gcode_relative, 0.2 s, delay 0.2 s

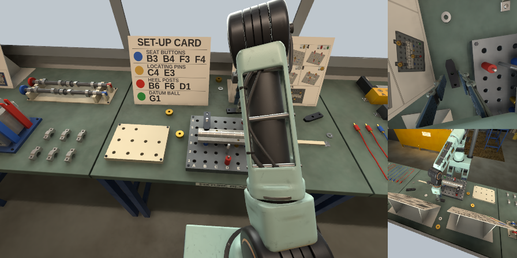R 624 -26 47, 1 0 -100, -99 -11 -1, 40. Base. Camera -4 139 625, 63 4 -77, 6 -100 0

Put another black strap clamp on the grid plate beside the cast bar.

G91 G1 X-0.2 Y0.1 Z-8.4 A0.0 B0.0 C0.0 S34.7
